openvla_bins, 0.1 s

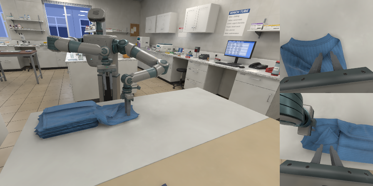R -233 -38 1005, 3 97 23, -91 13 -40, 30. L -92 150 1023, -2 94 35, 41 32 -85, 34. Base. Camera 555, 4 -92 -38

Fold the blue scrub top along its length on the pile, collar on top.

128 128 128 128 128 128 60 128 129 128 128 128 128 68 128 128 128
